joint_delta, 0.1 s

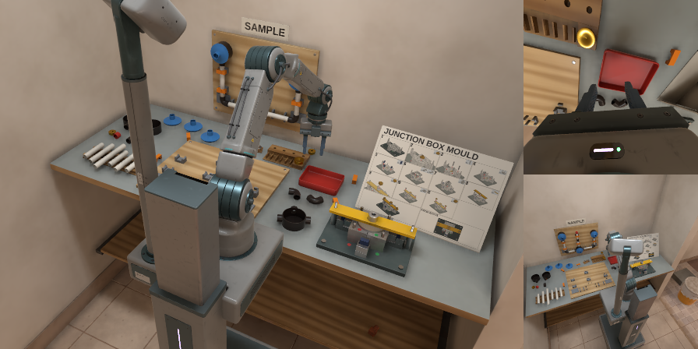R joints -9 38 -20 93 11 57 -34, 589 -59 976, -10 -4 -99, 33 -94 0, 51. Torso joints 560. Base. Camera -770 -467 1868, 74 33 -58, 43 -90 4

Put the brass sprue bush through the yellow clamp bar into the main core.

R461534492453547489636500 B500500500
